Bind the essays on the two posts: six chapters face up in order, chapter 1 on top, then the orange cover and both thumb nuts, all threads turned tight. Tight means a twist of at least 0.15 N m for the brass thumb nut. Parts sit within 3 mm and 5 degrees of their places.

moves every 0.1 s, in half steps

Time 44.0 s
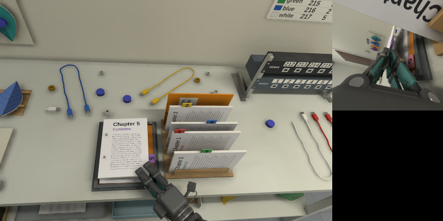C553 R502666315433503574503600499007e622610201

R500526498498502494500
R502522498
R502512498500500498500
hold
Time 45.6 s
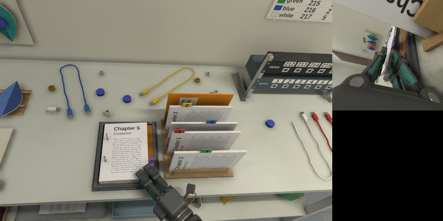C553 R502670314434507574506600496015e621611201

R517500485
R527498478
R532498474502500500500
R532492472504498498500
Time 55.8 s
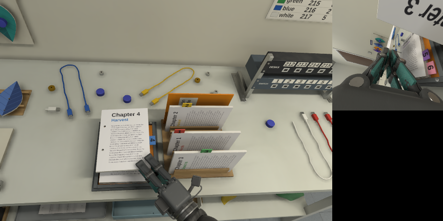C553 R502652314434502575504600501007e623592206

R498546502496504502500
R500532500
R500524498
R498514500500500502500
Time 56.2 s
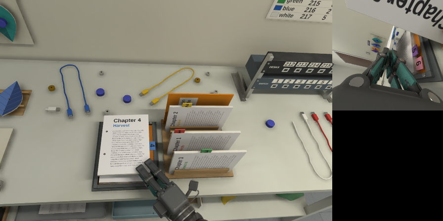C553 R503660314435503576503600498007e622596208

R498504500
hold
hold
R498502500502500502500
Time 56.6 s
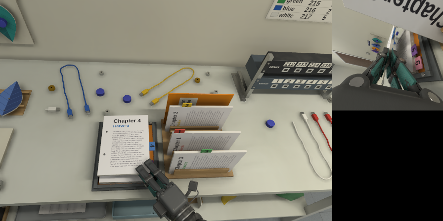C553 R502661314436503576503600498007e622597208

R496508500504498502500
R496510500
R498508502
R498510502
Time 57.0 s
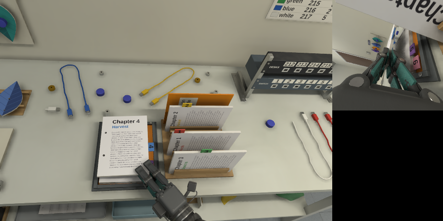C553 R502663315435502576502600500007e622599209

R498512500
R500518500498500498500
R500520500498500496500
R500520500498500496500
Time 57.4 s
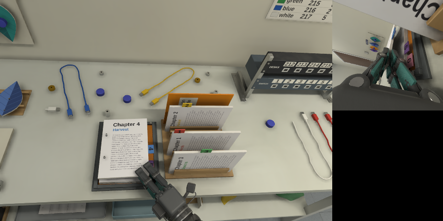C553 R502667315435504576504600498007e621600210

R502518498498500496500
R502510498
hold
hold
hold
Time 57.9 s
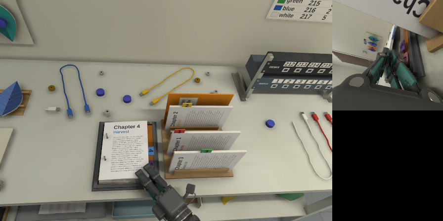C553 R502669314435506576506600497007e621600210

R500500500500500500510
R500500500500500500508
hold
hold
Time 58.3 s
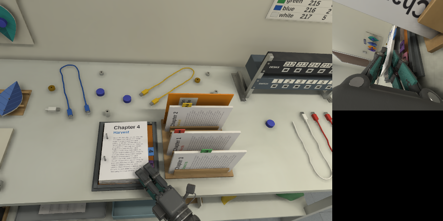C553 R502669314435506576506600497015e621600210

hold
hold
R507500492
R517500485
R527498478
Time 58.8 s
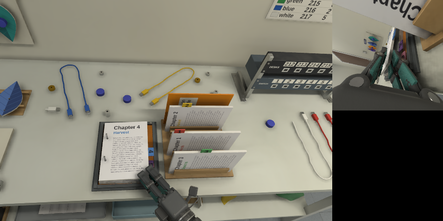C553 R504669313435506576506600497015e622600208

R532498472
R534494472502498498500
R532484474506494494500
R533466476513486489500
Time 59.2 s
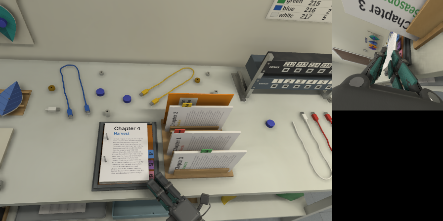C553 R512667306433506574509600500015e624595199

R533448478519480485500
R535442480521478481500
R539444480523476481500
R545446479525474480500
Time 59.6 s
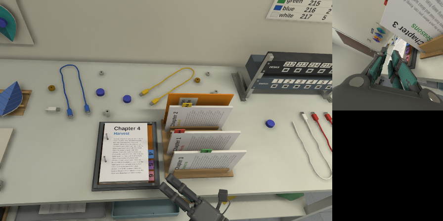C553 R520655301423504563521596519015e625577195

R547450479523474479500
R547450479523474479500
R547450479523474481500
R549452479523474481500
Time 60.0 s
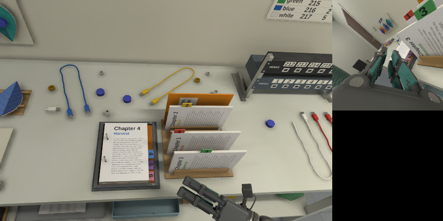C553 R530646297414507551529589536015e622558192

R549454483525476480500
R549456489525476480500
R550460493523474481500
R550464501523474481500
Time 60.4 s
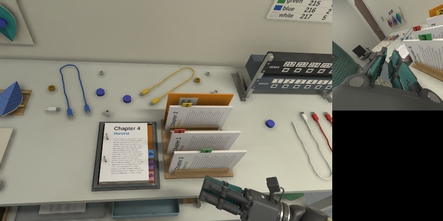C553 R542636293407513535532574558015e619545190

R551470507523476481500
R551474515523476481500
R551478521525474480500
R552482531525474480500
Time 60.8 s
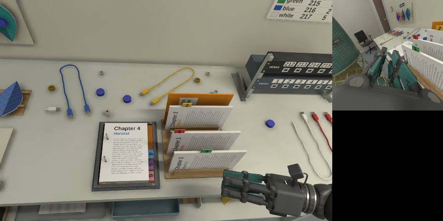C553 R554631296405522521530558576015e616539193

R552488537523476481500
R553492543523476479500
R553496549523476479500
R553500555523476481500e491506557
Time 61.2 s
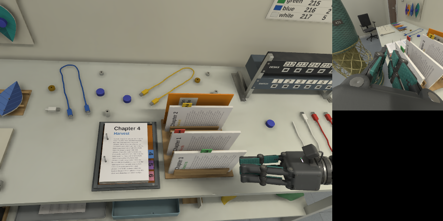C553 R566629306406534508522540589015e614536204

R553502555523476481500
R555502555525476480500
R553502555525478480500
R549504555523478481500
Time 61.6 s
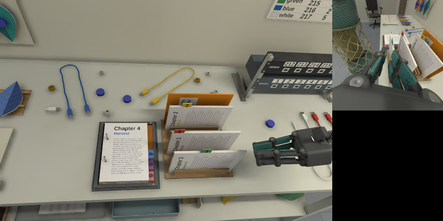C553 R576630316410544500512523597015e612538216

R543508551523476481500
R525520541523476481500
R506530526523478481500
R493532512519484483500e495504514
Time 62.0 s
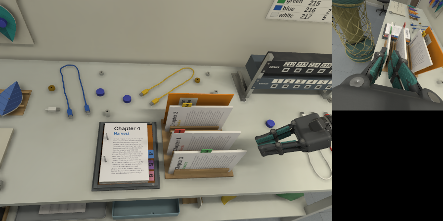C553 R582635325419558493495504600015e608540226

R486524503511490489500e498502504
R490512501506494496500e500502502
hold
hold
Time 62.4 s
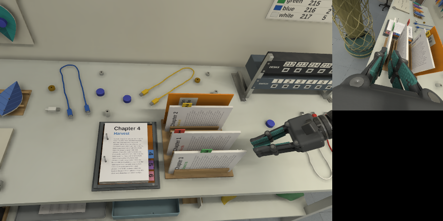C553 R581637325421561493491500600015e608540227

hold
R492504498
R484512499
R474520498
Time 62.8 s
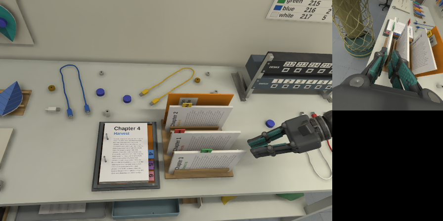C553 R579639325421561493491501600015e608540227

R470522498
R468524498
R468524496
R474520498
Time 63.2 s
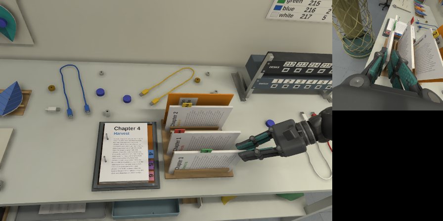C553 R573644324421561493491501600015e608541229

R480514499
R488506499
hold
hold
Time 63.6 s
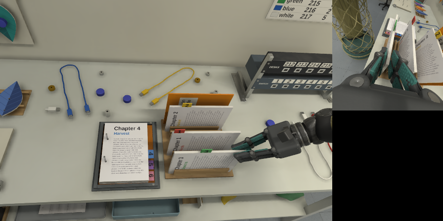C553 R570646324421561493491501600015e608542229

R500500500500500500485
hold
hold
hold
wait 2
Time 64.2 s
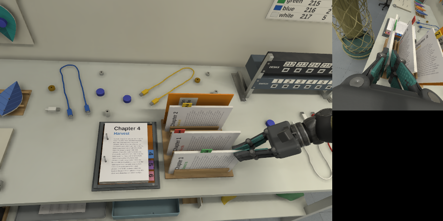C553 R570646324421561493491501600007e608542229

R500490500
R500478500
R498464500
R498458500
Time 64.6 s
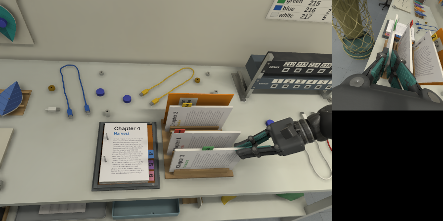C553 R570642324421562493491501600007e607539228

R498456500e499482486
R496456500498502502500e499484484
R490452499494504506500
R478452495491508509500
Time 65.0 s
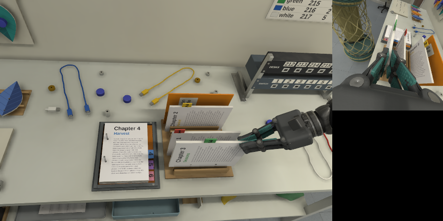C553 R569631324420560493494503600007e607535225

R464466496485516513500
R453488493479520519500
R449504491475522522500
R451508493475522522500
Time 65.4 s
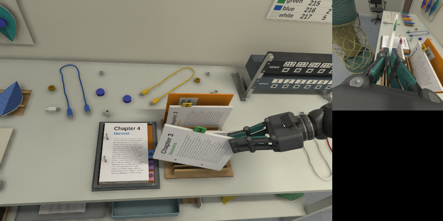C553 R559629322412548497507519598007e607533223

R449506493477522521500
R447506491477522521500
R449506491477522519500e515522487
R451508493477522519500e515520485
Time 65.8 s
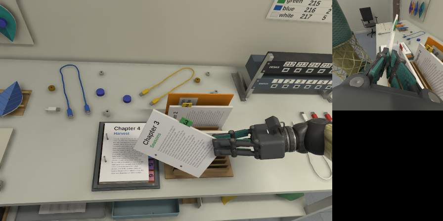C553 R548630321407535505519537591007e609537222

R451508493477524521500
R449508491475524522500
R449506491477522521500
R449506493477522519500
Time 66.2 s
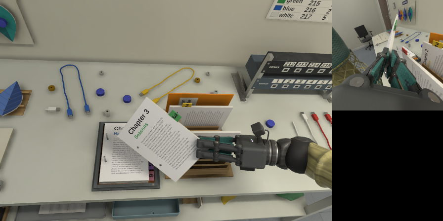C553 R537632319404523517527556579007e611541219

R449508493477522519500
R449508493477522521500
R449508491477522521500
R451508491477522519500
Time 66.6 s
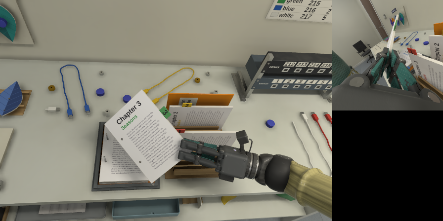C553 R526634318405513530530573562007e614546217

R451508493477522519500
R451506493477522521500
R451508491477522521500
R451508491477522521500
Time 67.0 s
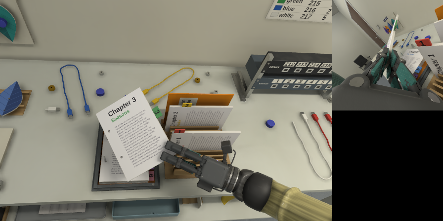C553 R516636316410506544527586543007e617553214

R451508493477522521500
R451510493477522519500
R455516493477522519500
R461524492479524521500e520602471
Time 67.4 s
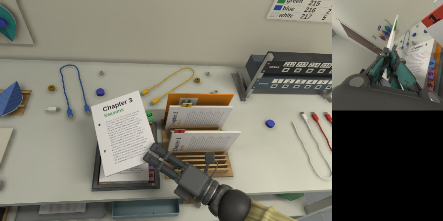C553 R506638315419503558519596522007e621566210

R470538494479524521500e518610471
R480550495479522519500e511606477
R488562499479520519500e505600482
R496570500481520517500e499590488
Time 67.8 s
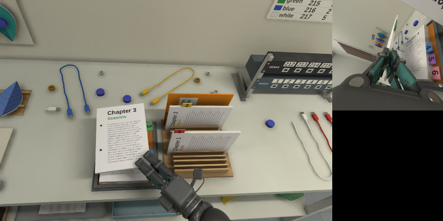C553 R502650314429502570507600504007e623589205

R500560500487514513500
R500548500493508508500
R498536502
R498524500
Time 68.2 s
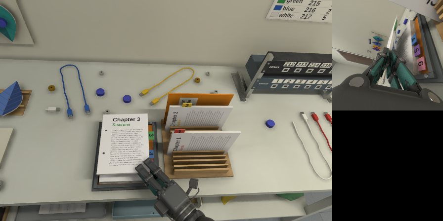C553 R502659314433503574503600498007e623599205

R500512500
hold
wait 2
R498502498
R498506498502500502500
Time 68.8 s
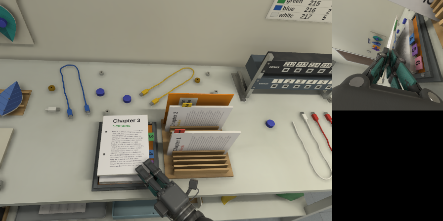C553 R502661314433503574503600498007e622600206

R498508500
R498508502
R498508502
R498510500
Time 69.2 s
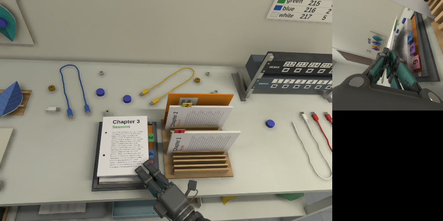C553 R502663314432502574502600499007e622601206

R498512500500500498500
R498516500500500496500
R500516498498500496500
R502512496498500496500
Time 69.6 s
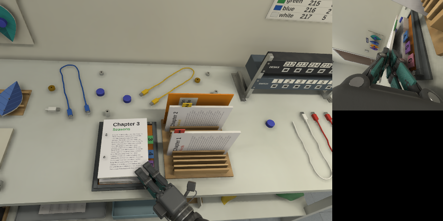C553 R502666314433505574505600498007e622602207

R502506498
hold
hold
hold
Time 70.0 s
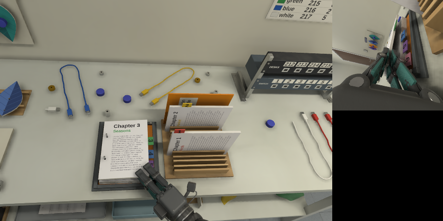C553 R502667314433506574506600497007e622602207

R500500500500500500510
R500500500500500500508
hold
hold
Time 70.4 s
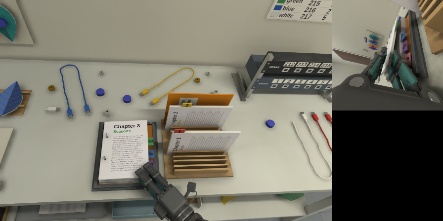C553 R502667314433506574506600497015e622602207

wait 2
R508498494
R517498485
R527498476
R530498474
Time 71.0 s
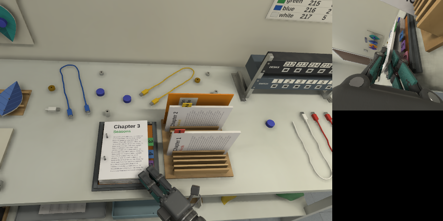C553 R506667311433506574506600497015e623600203

R532494472502498498500
R532488474504496496500
R533468478511488489500
R533450482519482485500
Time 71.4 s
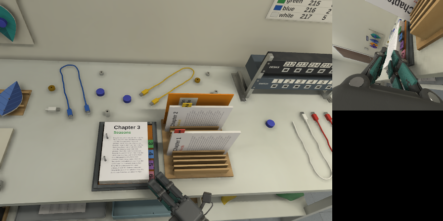C553 R513664305430506571510600502015e625592196

R535442488523478483500
R538446496525476482500
R542448503525476480500
R545452509523476481500
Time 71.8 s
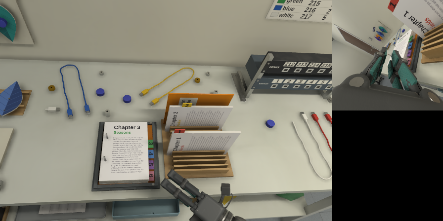C553 R521652304420504560521595521015e624573196

R547452511525476480500
R547454511525476480500
R545456511525476482500
R547456513525476482500
